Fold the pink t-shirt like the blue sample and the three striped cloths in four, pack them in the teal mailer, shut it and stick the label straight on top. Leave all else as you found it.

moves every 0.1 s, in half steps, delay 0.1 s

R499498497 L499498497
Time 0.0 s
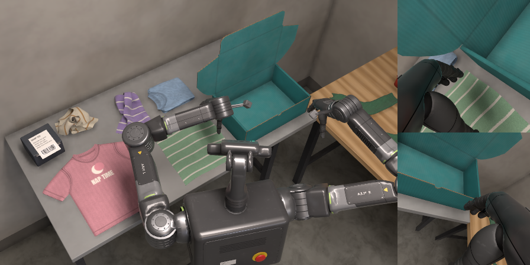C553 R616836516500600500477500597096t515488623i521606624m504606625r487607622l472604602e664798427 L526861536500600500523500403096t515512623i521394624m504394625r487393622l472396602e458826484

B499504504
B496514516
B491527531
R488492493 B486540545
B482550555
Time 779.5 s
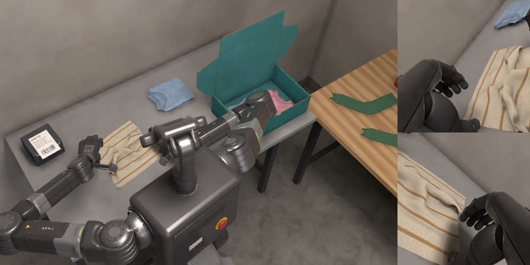C553 R468884521473593526434463565050t515514625i521579625m504579625r488579622l473581609e566832529 L414871503501594535499535406051t515486625i521421625m504420625r488420622l473419609e374818395

L462526545
L470526537
L481520525
L489512515
L495506507
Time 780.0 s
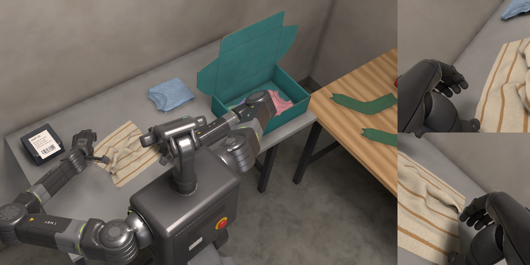C553 R468884521473593526434463565050t515514625i521579625m504579625r488579622l473581609e566832529 L408876510501594535499535406051t515486625i521421625m504420625r488420622l473419609e375819401

Rt500497500
hold
hold
L499502502500498500500
L499506508
L498512514500496500500e505500519
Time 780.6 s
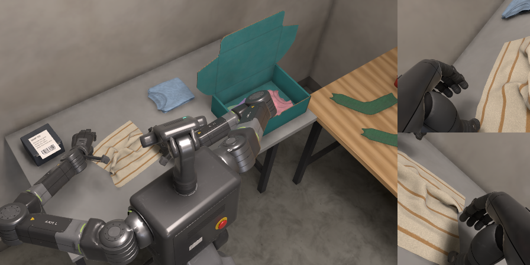C553 R468884521473593526434463565050t515514624i521579625m504579625r488579622l473581609e566832529 L408878511500594535500535406051t515486625i521421625m504420625r488420622l473419609e376820402

L497516518500496500500e507508520
L495522517500496500500
L498526514
L498526510499498502500
L500522504
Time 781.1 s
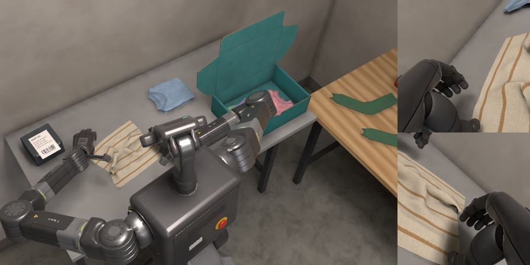C553 R468884521473593526434463565050t515514624i521579625m504579625r488579622l473581609e566832529 L407883515499594534502534406051t515486625i521421625m504420625r488420622l473419609e378824406

L499514502
L500510500
Rt499497500 L497506501
L497504503
L493504508t500501500
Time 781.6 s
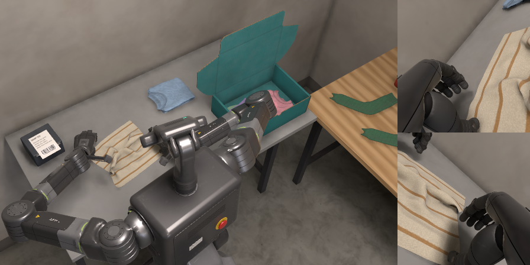C553 R468884521473593526434462565050t515515624i521579625m504579625r488579622l473581609e566832529 L407885516499594534502534406049t515485625i521421625m504420625r488420622l473419609e378825407

L489504511501498498500
L485504515t500502500
L482504518500498500500
L480504522t500503500
L478504523502496501500
